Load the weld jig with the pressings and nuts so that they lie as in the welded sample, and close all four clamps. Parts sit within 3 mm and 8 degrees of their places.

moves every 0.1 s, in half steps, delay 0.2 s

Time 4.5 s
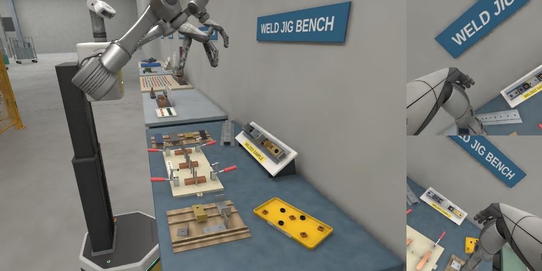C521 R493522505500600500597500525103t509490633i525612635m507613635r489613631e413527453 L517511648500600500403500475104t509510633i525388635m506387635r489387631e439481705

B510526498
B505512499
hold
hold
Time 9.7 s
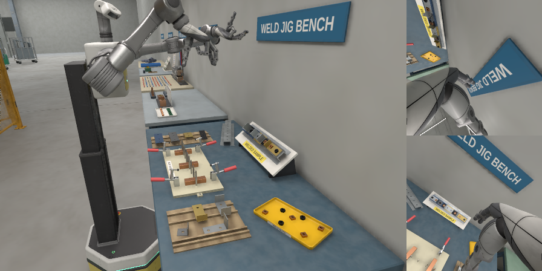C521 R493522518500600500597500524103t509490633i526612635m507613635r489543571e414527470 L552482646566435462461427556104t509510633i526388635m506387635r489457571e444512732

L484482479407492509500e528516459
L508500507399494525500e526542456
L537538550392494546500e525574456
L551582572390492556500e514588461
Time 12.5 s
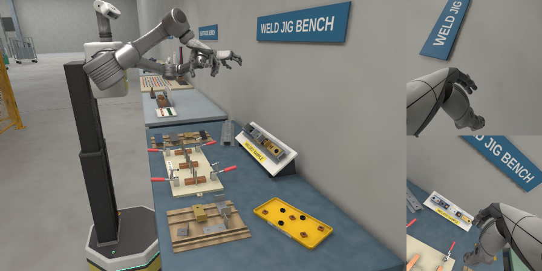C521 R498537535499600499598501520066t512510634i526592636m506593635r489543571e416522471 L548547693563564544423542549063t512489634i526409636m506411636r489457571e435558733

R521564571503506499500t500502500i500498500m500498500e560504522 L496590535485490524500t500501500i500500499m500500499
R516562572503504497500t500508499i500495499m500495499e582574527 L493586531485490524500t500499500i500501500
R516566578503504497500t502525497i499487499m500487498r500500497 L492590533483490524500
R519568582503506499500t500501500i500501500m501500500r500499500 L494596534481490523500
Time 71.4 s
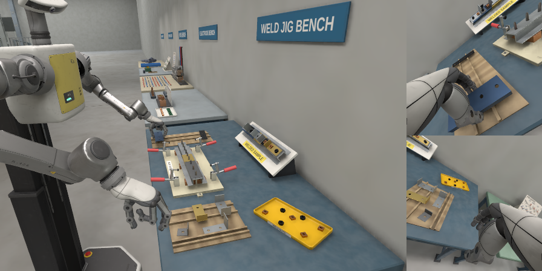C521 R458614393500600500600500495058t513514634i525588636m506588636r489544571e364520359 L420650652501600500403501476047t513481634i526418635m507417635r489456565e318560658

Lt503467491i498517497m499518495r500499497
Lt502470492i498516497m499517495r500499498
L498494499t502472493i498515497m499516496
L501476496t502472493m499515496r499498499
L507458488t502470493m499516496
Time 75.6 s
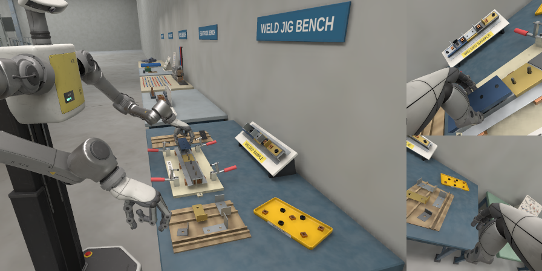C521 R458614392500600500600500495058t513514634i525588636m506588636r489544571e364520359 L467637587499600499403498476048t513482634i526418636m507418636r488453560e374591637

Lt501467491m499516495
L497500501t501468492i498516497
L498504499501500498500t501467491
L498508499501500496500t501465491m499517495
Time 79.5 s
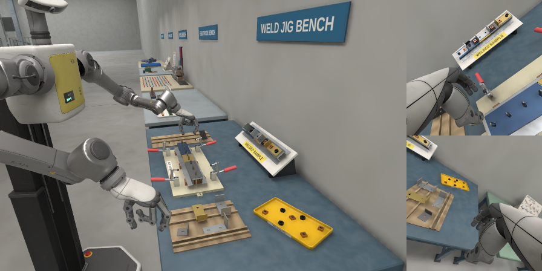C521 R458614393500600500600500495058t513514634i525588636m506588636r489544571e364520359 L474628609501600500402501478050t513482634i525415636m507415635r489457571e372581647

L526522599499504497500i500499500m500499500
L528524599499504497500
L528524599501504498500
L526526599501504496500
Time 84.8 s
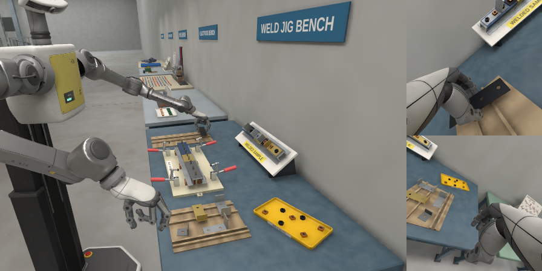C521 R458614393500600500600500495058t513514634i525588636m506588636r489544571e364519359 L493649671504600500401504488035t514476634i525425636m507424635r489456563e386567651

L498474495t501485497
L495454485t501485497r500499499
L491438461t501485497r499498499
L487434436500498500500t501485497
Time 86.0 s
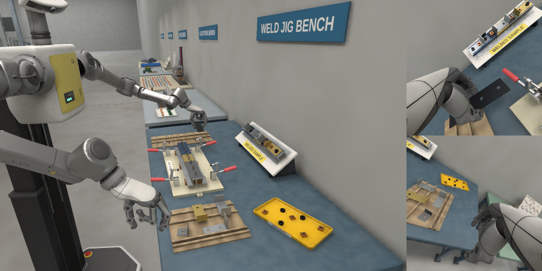C521 R458614393500600500600500495058t513514634i525588636m506588636r489544571e364520359 L488629633504600501401504484035t514476634i525425636m507425635r488453560e375569654

L482492391500496500500t501485497
L483492389t501485497
L483490389499498502500t501484497
L482490391497496501500t501484497
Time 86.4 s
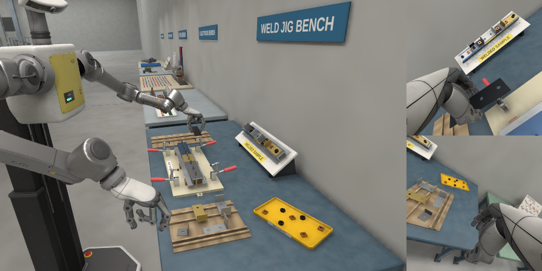C521 R458614393500600500600500495058t513514634i525588636m506588636r489544571e364520359 L484627611504600500402504481035t514476634i526425635m507425635r488453560e378576649

L482492391t501484497e536538449
L482494391500498500500t501484497e539536444
L482494391500496500500t501484497e542538438
L482500391t501484497e540540431
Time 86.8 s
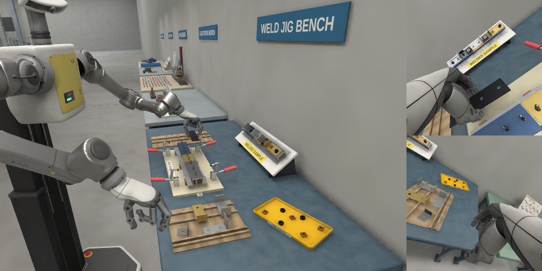C521 R458614392500600500600500495058t513514634i525588636m506588636r489544571e364519359 L481626588504600500402504478035t514476634i526425635m507425635r488453560e383585639

L483508394499498502500t501484497e535538428
L484516403499498502500t501484497e529534427
L486528421t501484496e518530438
L488538440500498500500t501484496e509526452
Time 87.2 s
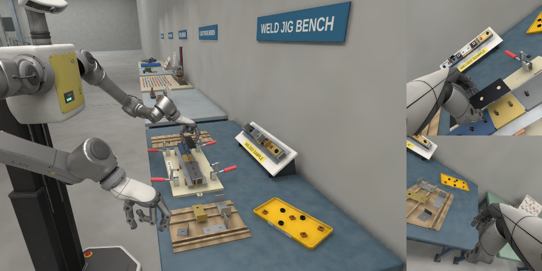C521 R458614392500600500600500495058t513514634i525588636m506588636r489544571e364519359 L477627565503600500403503476035t514476634i526425635m507425635r488453560e391593625

L493536468t501484496
L496530488t501485497m499508498
L498516499498500499500t502485497
hold
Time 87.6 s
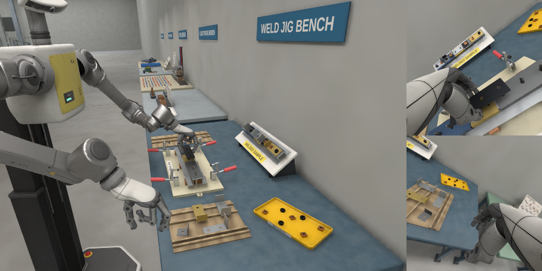C521 R458614392500600500600500495058t513514634i525588636m506588636r489544571e364519359 L476635554503600500403503475035t514476634i526425635m507424635r488453560e393598615

L497498503
hold
R497498501
hold
hold
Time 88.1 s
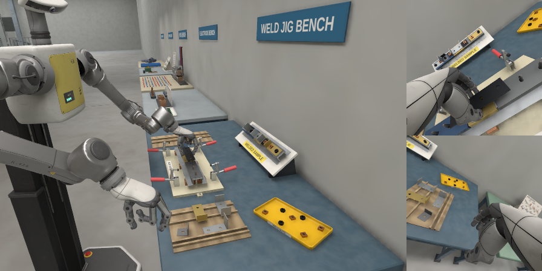C521 R458614392500600500600500495058t513514634i525588636m506588636r489544571e364519359 L476636553503600499403503475035t514476634i526425635m507425636r488453560e392599615

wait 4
L499496504
hold
hold
hold
L497498501503500499500
L497500503506498500500
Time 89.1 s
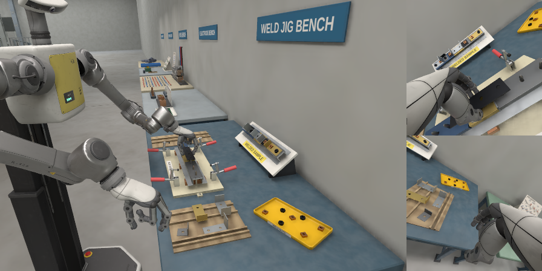C521 R458614392500600500600500495058t513514634i525588636m506588636r489544571e364520359 L476636554503600499403503475035t514476634i526425635m507425636r488453560e392599615

L499502504
L499506504
L497510503
L497510503
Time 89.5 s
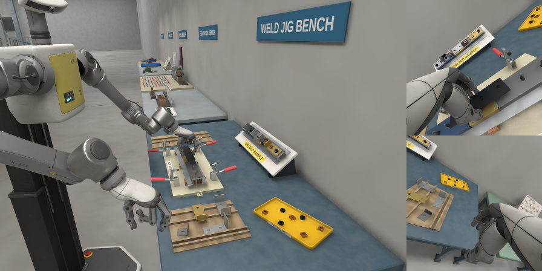C521 R458614392500600500600500495058t513514634i525588636m506588636r489544571e364520359 L476637554503600502403504474035t514476634i526425635m507425636r488453560e392599614

L497508501
L497508501
L497510501
L499508502
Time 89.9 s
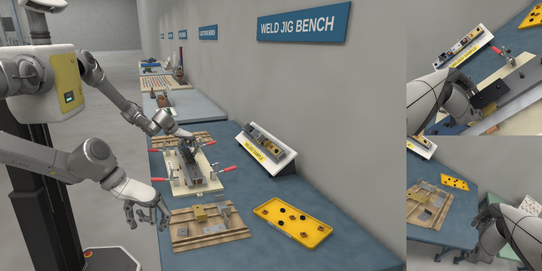C521 R458614392500600500600500495058t513514634i525588636m506588636r489544571e364519359 L476639554503600502403504474035t514476634i526425635m507425636r488453560e392600614

L497504501
hold
hold
hold
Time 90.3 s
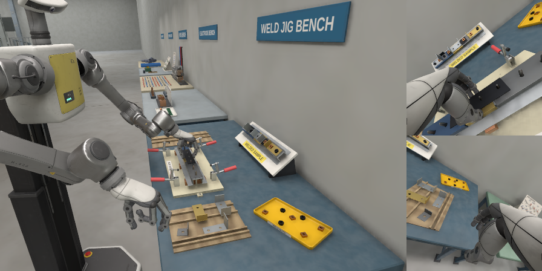C521 R458614392500600500600500495058t513514634i525588636m506588636r489544571e364519359 L476641554503600502404504474035t514476634i526425635m507425636r488453560e391600613

Rt500499500i500502500m500498499
Rt499493501i498509501m499483492
Rt497484501i494517500m499468475
Rt497480499i494520498m500465456
Rt497484498i493514498m501477456
Ri496507498m501491476
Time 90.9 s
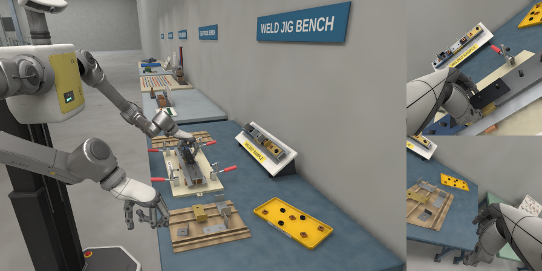C521 R458614392500600500600500495063t511502635i521601637m506562618r489544571e364520359 L476641554503600502404504474035t514476634i526425635m507425636r488453560e391600613

Rm501497492
Rm500500496
Ri500501500
Rm500501497 L499500504t502488498i499506499m500506498
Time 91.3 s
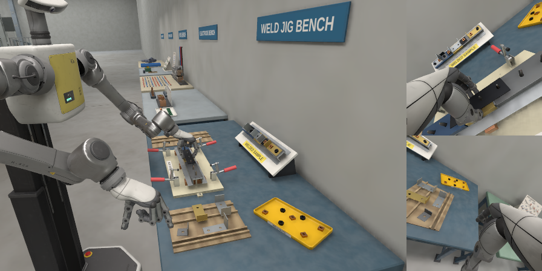C521 R458614392500600500600500495072t509490633i516612634m507546584r489544571e364520359 L476641554503600502404504474035t514476634i526425635m507425636r488453560e391600613

Lt501496500i499502500m500502500
Lt500501500i500499500m500499500
hold
L497500501t500501500i500499500m500499500
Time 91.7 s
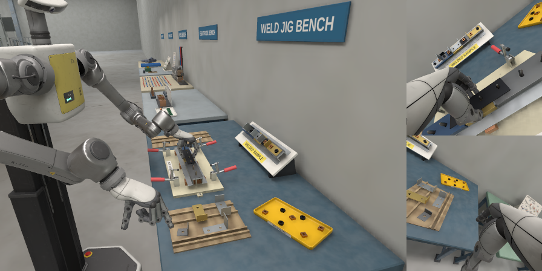C521 R458614392500600500600500495073t509490633i516613634m507547581r489544571e364520359 L476641554503600502404504474036t514477634i526425636m507425636r488453560e391600613

Li500499500m500499500
Lt500503500i500497500m500496500
Lt499507500i500493500m500491500r500502503
Lt499508500r500501505
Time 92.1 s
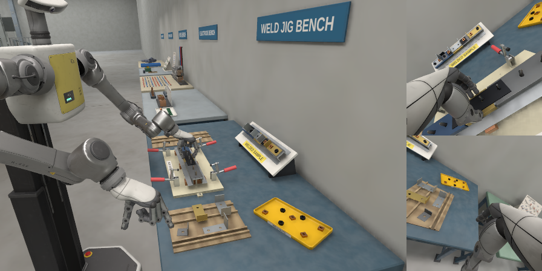C521 R458614392500600500600500495073t509490633i516613634m507547581r489544571e364520359 L476641554503600502404504474038t514478634i526423636m507423636r488453560e391600613

Lt499507500m500496500r500501506
Lt500501500r501501506
Lt500497500m500501500r501501505
R499498504t501503501i500498501 L499494502r501502504
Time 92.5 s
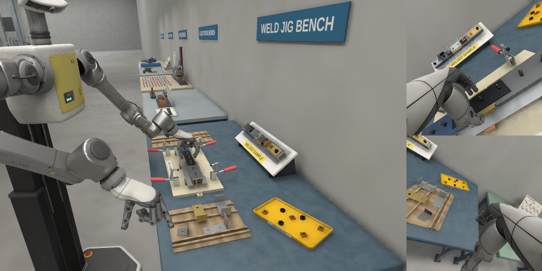C521 R458614392500600500600500495073t509490633i516613634m507547581r489544571e364520359 L476641554503600502404504474053t513486634i526417636m507415636r488454566e391600613

R502504511t501507501i500495502 L499474502r500501503
R507510522499500497500t502510500i500492501 L497454509e516486510
R513518535t502511500i500490501 L488446540502502501500e501478539
R519524547499498496500t502509500i500490500 L477450575e480470567
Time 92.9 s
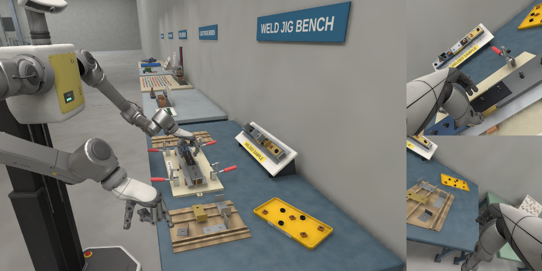C521 R459615394500600500600500495066t509495634i516609635m507547581r489544571e364521359 L476638554503600502404504474050t513482634i526417636m507416636r489456571e391600613

R526528558499496496500t502509500i500490500 L470460600499504502500
R527532565499496496500t502510500i500490499 L467468609497506501500
R527536567499498496500t502510500i500490500 L469472610497506501500
R527536565500498494500t502510500i500490500e536580524 L469472608499504502500e444446584
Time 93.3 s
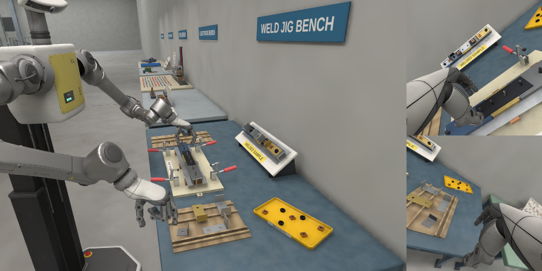C521 R464620403503600500600497497047t512507634i516595636m507547581r489544571e368533360 L471628570503600502403503476050t513482634i526417636m507416636r489456571e387594626

R530536564500498494500t502510500i500489500 L467472607499504502500e442438583
R530536564499496496500t502509500i500489500 L467472607499504502500e435432579
R528538563499496496500t501507500i500489500 L467474609499506502500e434428572
R528534563500498494500t501507500i500489500 L469474610e436420566
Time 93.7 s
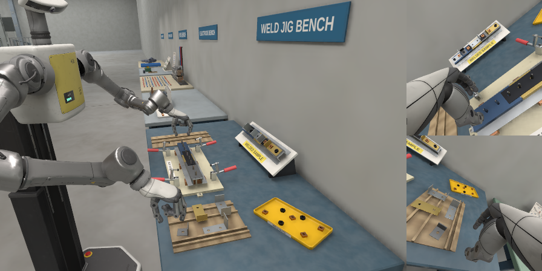C521 R471629417506600500600494498028t514520634i516582636m507547581r489544571e375550364 L465623593502600501402502480050t513482634i526417636m507416636r489456571e374583644

R526536558500498494500t501508500i499494500 L467474607499504502500
R522532551499498496500t501505500 L467472607499506502500
R517530540499498497500t500509498i501488497m500500498r500500499 L467472607
R514526533499498496500t500499500i500497500m500500499r500500501 L468474605498504499500
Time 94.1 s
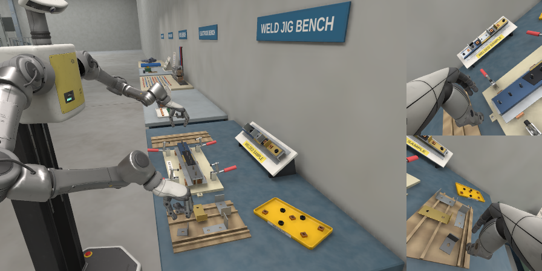C521 R477636430509600500600491500014t515529634i516571636m507547580r489544571e382564372 L459617615501600501401501484050t513482634i526417636m507416636r489456571e360567659

R508522520t500501500m500500501 L470480593498504499500
R502518511t500508498i501493498m500499500r500500499 L475486580500504500500
Rt502523493i504478492m500500497r500500497 L482496555
Rt500499501i500503500m499500500r500499500 L488506534
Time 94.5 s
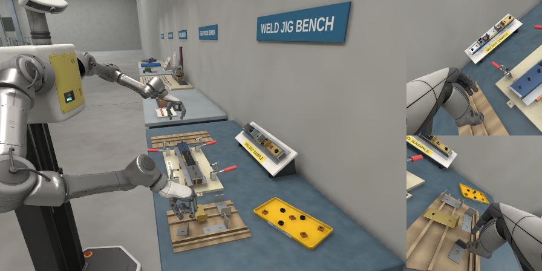C521 R480642436511599500599489501009t515532634i516567635m507547580r489544572e385572378 L453613636501600500401501487050t513482634i526417636m507416636r489456571e347547667

R499500497i498512503m500500501r500500501 L493506514
Rm500500502r500500502
L498498499
hold
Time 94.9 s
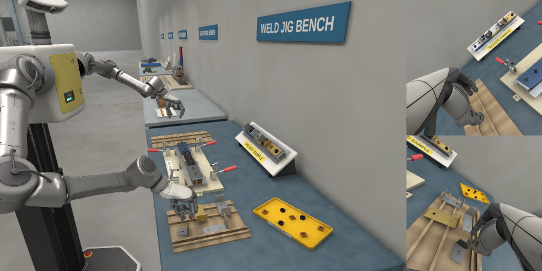C521 R480643436511599500599489501005t516535634i517566635m507547580r489543571e385573378 L451614643501600500401501488050t513482634i526417636m507416636r489456571e343541668

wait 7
L498498495
hold
hold
hold
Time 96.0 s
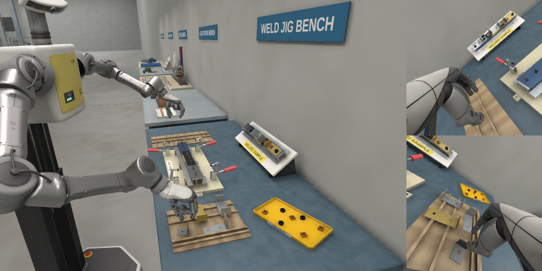C521 R480643436511599500599489501009t516532634i517568635m507547580r489543571e385573378 L451614643501600500401501488050t513482634i526417636m507416636r489456571e344541668

R499512497
R497528497502500501500
R497536497
R497534497
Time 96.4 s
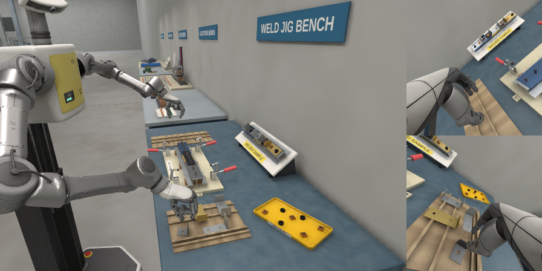C521 R480644436511599500599489501009t516532634i517568635m507547580r489543571e385574379 L451614643501600500401501488050t513482634i526417636m507416636r489456571e344541668

R497528497
R498520499
R497510501e507502505
R498502499e508498501
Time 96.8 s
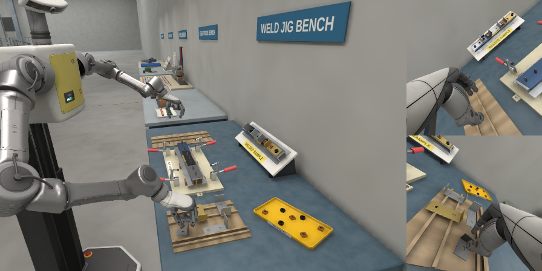C521 R480651435510599501599490501009t516532634i517568635m507547580r489543571e384578381 L451614643501600500401501488050t513482634i526417636m507416636r489456571e344541668

hold
hold
hold
Rt501504500i500497500
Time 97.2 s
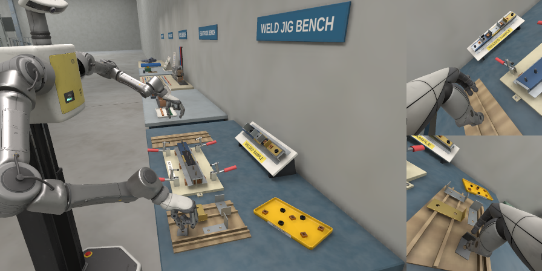C521 R480652435511599501599489501009t516532634i517568635m507547580r489543571e384578381 L451614643501600500401501488050t513482634i526417636m507416636r489456571e344541668

Rt501505500i500496500
Rt501505500i501496500
Rt501504500i501495500
Rt501504500
Rt501504500i500496500
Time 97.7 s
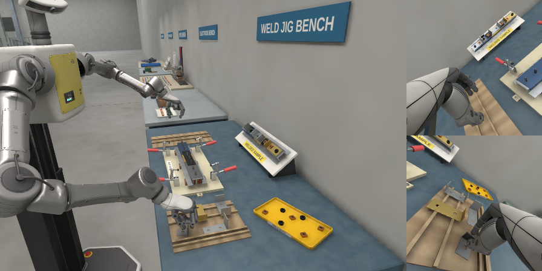C521 R480652435511599501599489501003t516537634i517565635m507547580r489543571e384578381 L451614643501600500401501488050t513482634i526417636m507416636r489456571e344541668

Rt501504500i500495500
Rt501504500
Rt501504500i501495500
Rt500507498i501492497
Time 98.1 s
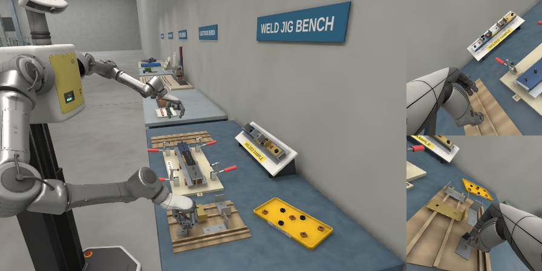C521 R480652435511599501599489501000t517541634i517560636m507547580r489543571e384578381 L451614643501600500401501488050t513482634i526417636m507416636r489456571e344541668

Rt502523490i504476488m500500497r500500497
Rt505537479i508463477
R498494499t506540476i509460474m500500496r500500497
R498486499t506540476m500500497r500500497
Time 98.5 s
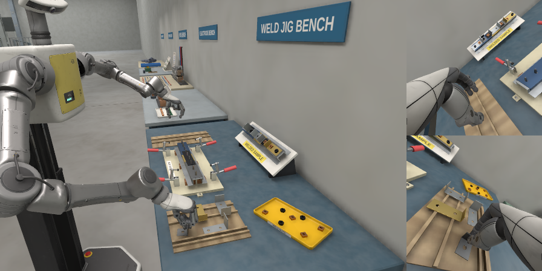C521 R480652435511599501599489501000t517544634i518557636m507547579r489543571e384578381 L451614643501600500401501488050t513482634i526417636m507416636r489456571e344541668

R498474499t505539477m500500497r500500497
R498462499t505539477i509460474m500500497r500500497
R499464497t505539477m500500497r500501497
R498480499t505539477m500500497r500501497
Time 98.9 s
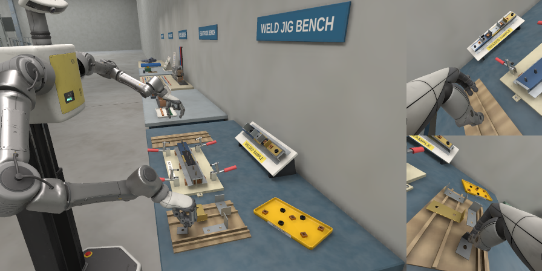C521 R480650436511599501599489501000t518545633i518557635m507547575r489543567e384577380 L451614642501600500401501488050t513482634i526417636m507416636r489456571e344541668

Rt505539477m500500497r500501497
Rt505539477m500500497r500501497
Rt505539477m500501497
R497486501t505539477r500501499
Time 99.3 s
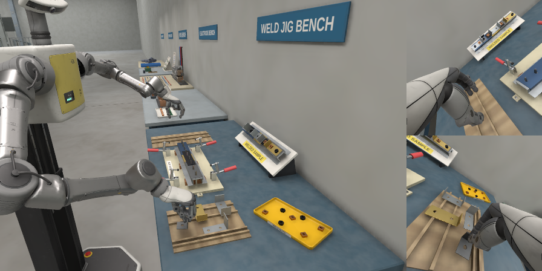C521 R480645435511599501599489501000t518545634i518557635m507547571r489544563e385574379 L451614643501600500401501488050t513482634i526417636m507416636r489456571e344541668

R498466506t505539477m500501498r500502499
R497446525t505539477
R495436554499498502500t505539477
R492440580t505539477e544498520
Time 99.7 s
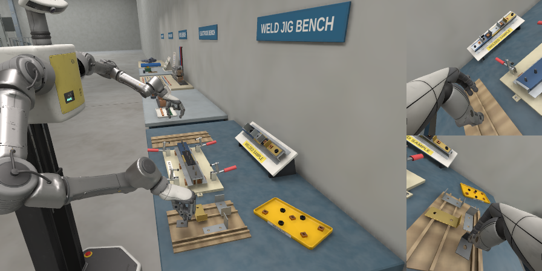C521 R480642436511599501599489501000t518545634i518557635m507548568r489546561e385573378 L451614642501600500401501488050t513482634i526417636m507416636r489456571e344541668

R492452597500496500500t505539477e551512536 L498498499499502502500
R493466606500496500500t505539477e552526549
R492476610500494500500t505539477e555536560 L498498499500500500500
R492480610t505539477e555538567
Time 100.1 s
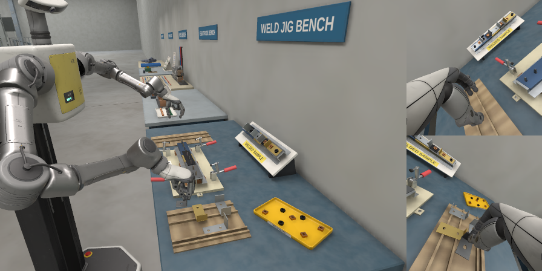C521 R479631451511599501599489503000t518545634i518557635m507549568r489547560e392573382 L451614642500600500401500488050t513482634i526417636m507416636r489456571e344541668

R490484609500496500500t505539477e552536572
R492488610500494500500t505539477e550534578
R492492610500494500500t505539477e548532584
R492494610500494500500t505539477e547530587
